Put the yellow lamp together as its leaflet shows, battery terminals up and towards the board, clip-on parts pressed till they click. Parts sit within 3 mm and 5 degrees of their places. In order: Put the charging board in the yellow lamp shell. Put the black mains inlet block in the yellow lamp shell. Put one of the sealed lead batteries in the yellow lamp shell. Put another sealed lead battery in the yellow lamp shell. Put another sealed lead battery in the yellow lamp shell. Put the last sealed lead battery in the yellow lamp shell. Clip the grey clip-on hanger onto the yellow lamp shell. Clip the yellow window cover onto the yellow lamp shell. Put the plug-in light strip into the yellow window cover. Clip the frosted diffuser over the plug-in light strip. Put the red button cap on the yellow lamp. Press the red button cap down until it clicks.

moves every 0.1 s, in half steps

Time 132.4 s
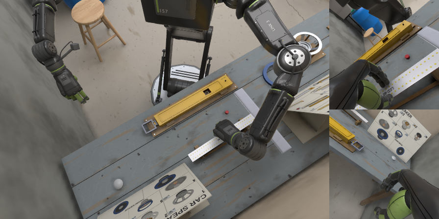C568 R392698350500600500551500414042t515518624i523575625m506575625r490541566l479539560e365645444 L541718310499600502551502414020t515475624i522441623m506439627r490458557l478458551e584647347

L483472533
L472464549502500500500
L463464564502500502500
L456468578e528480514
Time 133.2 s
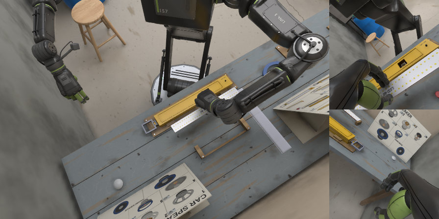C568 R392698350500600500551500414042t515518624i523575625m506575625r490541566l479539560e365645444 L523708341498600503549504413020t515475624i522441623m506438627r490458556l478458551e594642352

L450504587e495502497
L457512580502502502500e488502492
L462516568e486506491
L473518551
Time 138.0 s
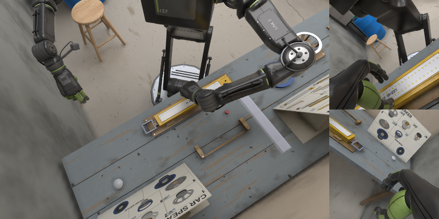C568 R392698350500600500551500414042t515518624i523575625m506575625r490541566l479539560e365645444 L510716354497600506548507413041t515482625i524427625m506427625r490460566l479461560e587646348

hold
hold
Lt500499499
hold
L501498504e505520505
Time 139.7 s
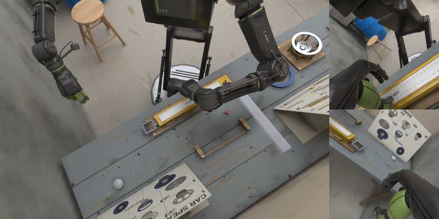C568 R392698350500600500551500414042t515518624i523575625m506575625r490541566l479539560e365645444 L510715354497600506548507413038t515479624i524427625m506426625r490460566l479461560e585681360

L501498504e467554526
L501498504500502500500e465552526
Le473534518
hold
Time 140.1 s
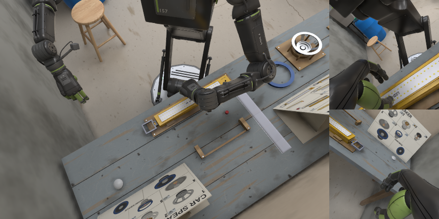C568 R391698350500600500551500414042t515518624i523575625m506575625r490541566l479539560e365645444 L510715355497600506548507413038t515479624i524427625m506426625r490460566l479461560e579691366

hold
hold
L504498501500498500500t500502500i500498500m500499500
L516492496500492500500t500511500i500489500m500490500e522488499
L529486493498484500500m500490500
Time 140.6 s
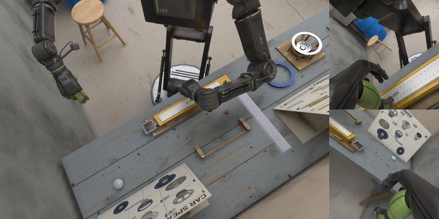C568 R391698350501600500551500414042t515518624i523575625m506575625r490541566l479539560e365645444 L511714354497600506550507414044t515483624i524424625m506423625r490460566l479461560e580690366

L544484488498476500500
L554484486500470500500
L562488484500468500500
L562490484500466500500
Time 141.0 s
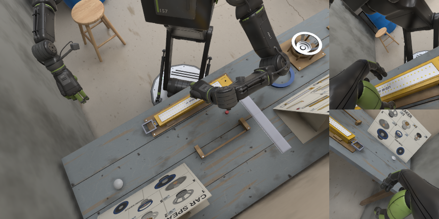C568 R392698350500600500551500414042t515518624i523575625m506575625r490541566l479539560e365645444 L521711351496600505567506426059t515490624i524417625m506416625r490460566l479461560e593686371

L562494484500464500500
L564496483498462500500
L564498483498462498500
L564500483500464498500
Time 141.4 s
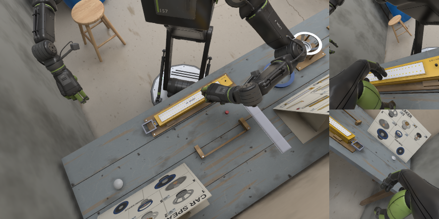C568 R392698350500600500551500414042t515518624i523575625m506575625r490541566l479539560e365645444 L535711347496600503585505447059t515490624i524417625m506416625r490460566l479461560e606680380

L562502484500464500500
L562504484500464498500
L562506484500464498500
L562508484498462498500
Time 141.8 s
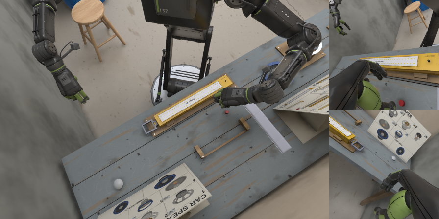C568 R392698350500600500551500414042t515518624i523575625m506575625r490541566l479539560e365645444 L548712343496600502596505472059t515490624i524417625m506416625r490460566l479461560e617672390

L562510486498462498500
L562510486500464498500
L562510484500464498500e522472540
L562512484500464498500
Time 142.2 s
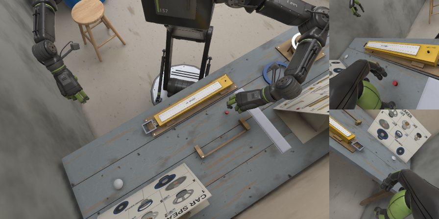C568 R392698350500600500551500414042t515518624i523575625m506575625r490541566l479539560e365645444 L561714339496600500600504500059t515490624i524417625m506416625r490460566l479461560e624663400

L560516486500464498500
L560518486500464498500
L562520484500464498500
L562522484500464498500
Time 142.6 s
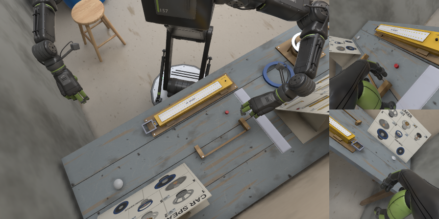C568 R392698350500600500551500414042t515518624i523575625m506575625r490541566l479539560e365645444 L574718335497600499596503527059t515490624i524417625m506416625r490460566l479461560e625665408

L557522487502466498500
L549522489502472498500
L539518491500478498500
L527514494500484500500
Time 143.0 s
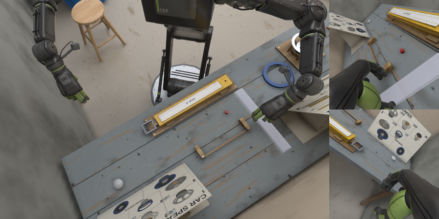C568 R392698350500600500551500414042t515518624i523575625m506575625r490541566l479539560e365645444 L585723332498600499588502547059t515490624i524417625m506416625r490460566l479461560e624669413

L514506497
L504500499
hold
hold
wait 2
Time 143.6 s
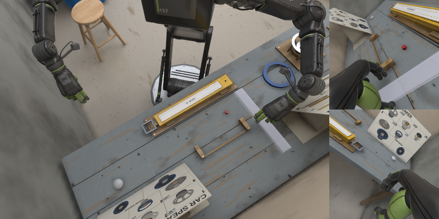C568 R392698350500600500551500414042t515518624i523575625m506575625r490541566l479539560e365645444 L587724331498600499587502550059t515490624i524417625m506416625r490460566l479461560e624669414

L498498502
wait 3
L492502510
L485508516
L489516513
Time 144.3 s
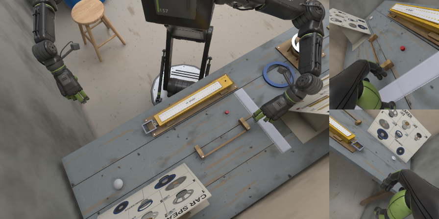C568 R392698350500600500551500414042t515518624i523575625m506575625r490541566l479539560e365645444 L585725333498600499587502550059t515490624i524417625m506416625r490460566l479461560e623670415

L495522507498500498500
L501526504
L500526502500500500500
L500522500e499502496
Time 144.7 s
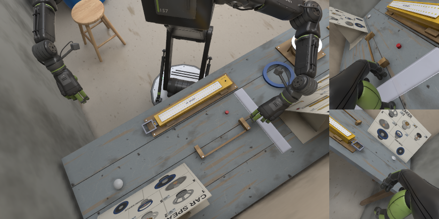C568 R392698350500600500551500414042t515518624i523575625m506575625r490541566l479539560e365645444 L585730334498600499587502550059t515490624i524417625m506416625r490460566l479461560e622672416

L500516500
L500510502
hold
hold
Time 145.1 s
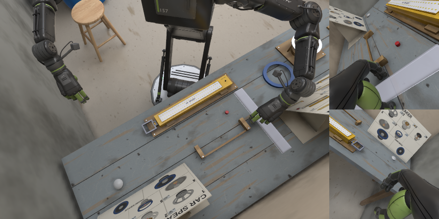C568 R392698350500600500551500414042t515518624i523575625m506575625r490541566l479539560e365645444 L585733333498600499587502550059t515491624i524417625m506416625r490460566l479461560e622672415

Lt500500501
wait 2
Lt499495500i500505500m500505500
Lt500496500
Li500505500m500505500
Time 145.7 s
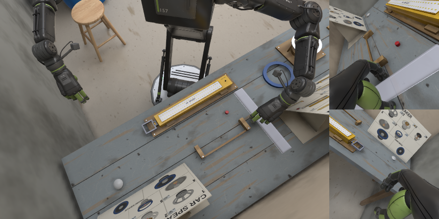C568 R392698350500600500551500414042t515518624i523575625m506575625r490541566l479539560e365645444 L585732333499600499587502550054t515490625i524421625m506421625r490460566l479461560e622672415

L500502502t500495500i500505500m500505500
Li500505500m500505500
Li500505500m500505500
Lt500495500i500505500m500505500
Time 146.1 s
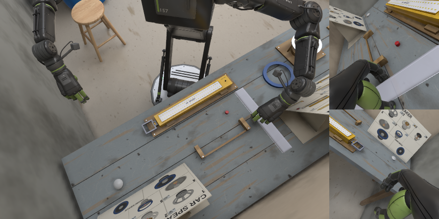C568 R392698350500600500551500414042t515518624i523575625m506575625r490541566l479539560e365645444 L585732333499600499587502550048t515489625i524427625m506427625r490460566l479461560e623672415

Li500505500m500505500
Lt500494500i500505500m500505500
Lt500498500i500501500m500501500
Lt500491499i500502499m500502499r500500499l500500499
Lt500485498i499505498m500505498r500500497l500500497
Lt501481497i499507498m500507497l501500497
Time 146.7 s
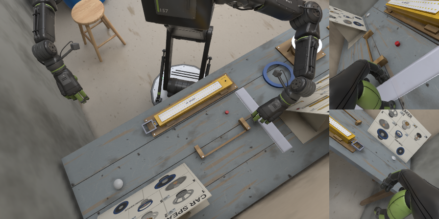C568 R392698350500600500551500414042t515518624i523575625m506575625r490541566l479539560e365645444 L585732333499600499587502550043t515488624i524430625m506430625r490460565l479461558e622672415

L498496502t501482498r500500497
L498488502t501481498i499508499m500508498r500500497l501499498
L500478500t501482498r500500497l500500498
L500470500r500500497l500500498
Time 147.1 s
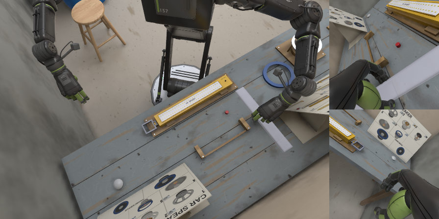C568 R392698350500600500551500414042t515518624i523575625m506575625r490541566l479539560e365645444 L585731333498600499587502550042t515487624i524430625m507430625r490460562l479460556e623671415

L500464502i499509498m499509497r500500497l500500498
L500462502
L500474500r500499498l500499498
hold
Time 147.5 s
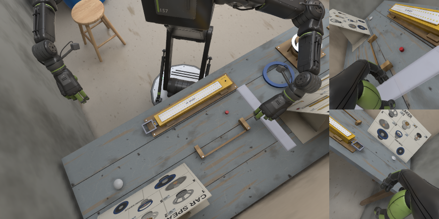C568 R392698350500600500551500414042t515518624i523575625m506575625r490541566l479539560e365645444 L585724333498600499587502550042t515487624i523430625m506430625r491460558l479460553e624670416

L500496502
Lr499499499l500499499
hold
L496496501
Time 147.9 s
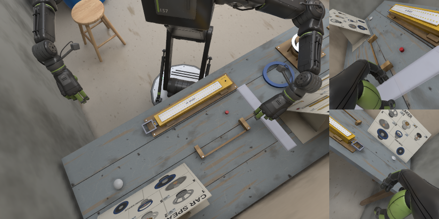C568 R392698350500600500551500414042t515518624i523575625m506575625r490541566l479539560e365645444 L585724333498600499587502550042t515487624i523430625m506430625r490459557l478459552e624669416

L487486495500506500500r500499499
L475472489500514500500
L462462488500522500500
L450458489500528500500e509460451
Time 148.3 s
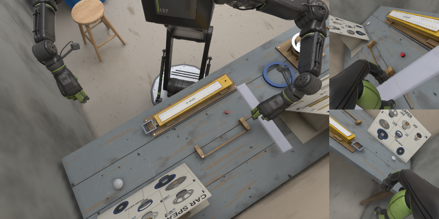C568 R392698350500600500551500414042t515518624i523575625m506575625r490541566l479539560e365645444 L580719332498600499591502541042t515487624i523430625m506430625r490458556l478458551e625666410

L445460492500532500500
L442464499500536500500
L441468503498536500500
L442472507498536502500
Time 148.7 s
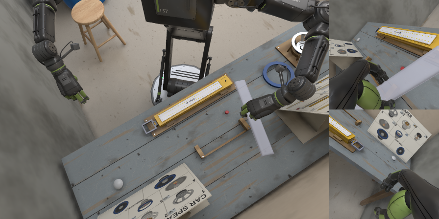C568 R392698350500600500551500414042t515518624i523575625m506575625r490541566l479539560e365645444 L567712331499600499599501516042t515487624i523430625m506430625r490458556l478458551e625657398

L441478511500536502500
L440482514500536500500
L440484516500536500500
L440486518500536502500
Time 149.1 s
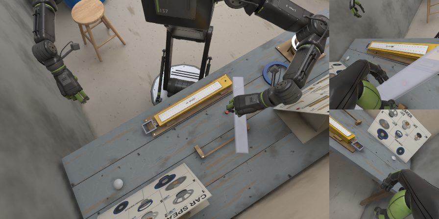C568 R392698350500600500551500414042t515518624i523575625m506575625r490541566l479539560e365645444 L555708334499600500599501489042t515487624i523430625m506430625r490458556l478458551e619666389

L441490520500536502500
L441492522500536500500
L442496526500536500500
L443498529500536500500
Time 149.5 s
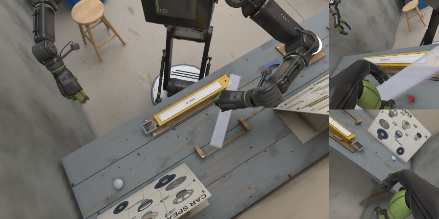C568 R392698350500600500551500414042t515518624i523575625m506575625r490541566l479539560e365645444 L542707338499600500593501463042t515487624i523430625m506430625r490458556l478458551e611674381

L442502532500538500500
L442504532498536500500
L443508536500536500500
L443510540500536500500
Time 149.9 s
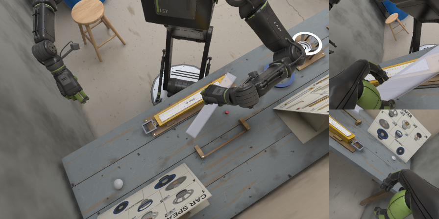C568 R392698350500600500551500414042t515518624i523575625m506575625r490541566l479539560e365645444 L530708345499600500579501439042t515487624i523430625m506430625r490458556l478458551e601680373

L442514544500536502500
L445520545500534502500
L451524546500530500500
L457524547500526500500
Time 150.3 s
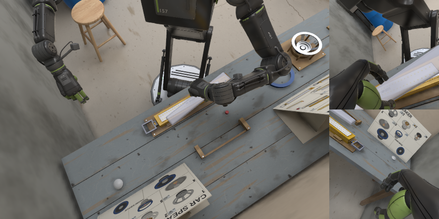C568 R392698350500600500551500414042t515518624i523575625m506575625r490541566l479539560e365645444 L517713354499600501561501421042t515487624i523430625m506430625r490458556l478458551e590686369

L468520540500522500500
L478516530500514500500
L489508517498506502500
L497502507500502502500
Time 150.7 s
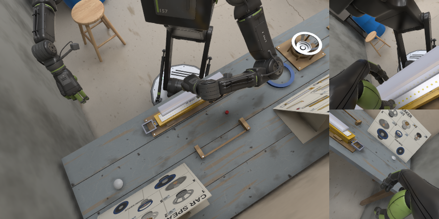C568 R391698350500600500551500414042t515518624i523575625m506575625r490541566l479539560e365645444 L512716361499600500552501414042t515487624i523430625m506430625r490458556l478458551e585689368

hold
L502498502500500500500
L504498499
L503498487
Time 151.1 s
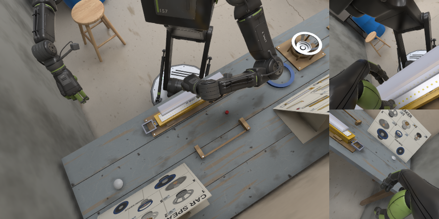C568 R392698350500600500551500414042t515518624i523575625m506575625r490541566l479539560e365645444 L512717360499600501551501414042t515487624i523430625m506430625r490458556l478458551e585689368

L503498477498500500500e501484485
L502500475e504478481
L505502476498500500500e503480485
L503506487
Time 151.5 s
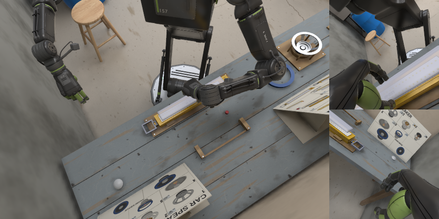C568 R391698350500600500551500414042t515518624i523575625m506575625r490541566l479539560e365645444 L512717355499600500551500414042t515487624i523430625m506430625r490458556l478458551e585686365

L503508497498500500500
L502508502
L502506502
L500504502
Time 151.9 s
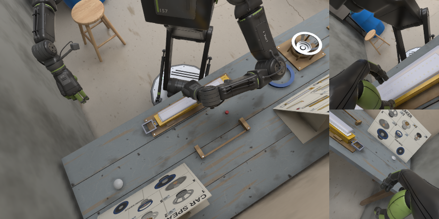C568 R392698350500600500551500414042t515518624i523575625m506575625r490541566l479539560e365645444 L512719354499600499551500414042t515487624i523430625m506430625r490458556l478458551e586686365

L500502500
L500502500502500498500
L500502500
hold
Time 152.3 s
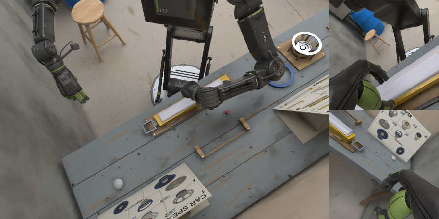C568 R391698350500600500551500414042t515518624i523575625m506575625r490541566l479539560e365645444 L512720354500600500551500414042t515487624i523430625m506430625r490458556l478458551e585686365

L502500502
L502502502500500498500
L502502502
L502500502
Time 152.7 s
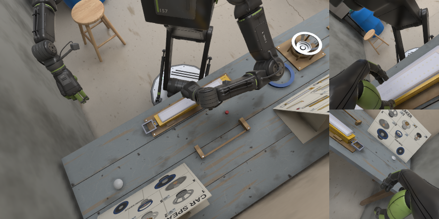C568 R392698350500600500551500414042t515518624i523575625m506575625r490541566l479539560e365645444 L512720354501600500551499414042t515487624i523430625m506430625r490458556l478458551e584686365

hold
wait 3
L505500503
hold
hold
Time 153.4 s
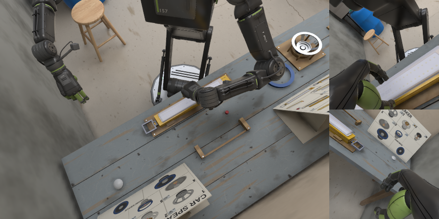C568 R392698350500600500551500414042t515518624i523575625m506575625r490541566l479539560e365645444 L512721355501600500551499414042t515487624i523430625m506430625r490458556l478458551e585686365

hold
L500496500501500504500
L498496498499500506500t500483498r500499499
L498498498499500506500
L498500500
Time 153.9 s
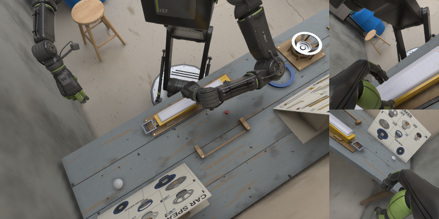C568 R392698350500600500551500414042t515518624i523575625m506575625r490541566l479539560e365645444 L511720354498600500551501414042t515487624i523430625m506430625r490457556l478458551e585687366

L498502500
L498502500
L500502500
L500502500502500498500
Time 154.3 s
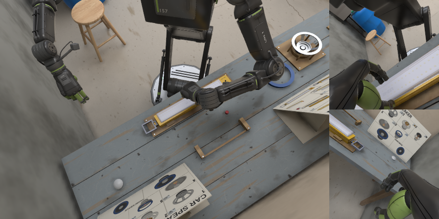C568 R392698350500600500551500414042t515518624i523575625m506575625r490541566l479539560e365645444 L511721354497600500551501414042t515487624i523430625m506430625r490457556l478458551e584687366

L500502502
L502502502
hold
L504504501
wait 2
L502498502
